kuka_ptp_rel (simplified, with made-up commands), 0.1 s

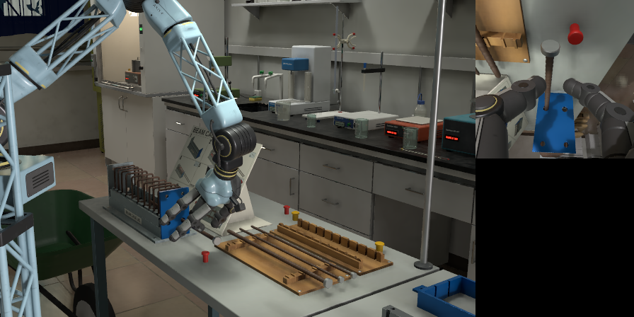R joints 57 46 -27 113 53 57 104, 272 -503 90, 34 32 -89, -69 72 -1, 21, tips 0 -23 176, 30 124 157, 0 21 178, -30 125 157. Torso joints 609. Base. Camera -1214 -828 621, 96 16 -23, 16 -99 0

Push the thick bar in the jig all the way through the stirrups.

PTP_REL {A1 1.19, A2 1.25, A3 -0.51, A4 -1.44, A5 -0.53, A6 0.63, A7 -0.29}
GRIP(20.6)
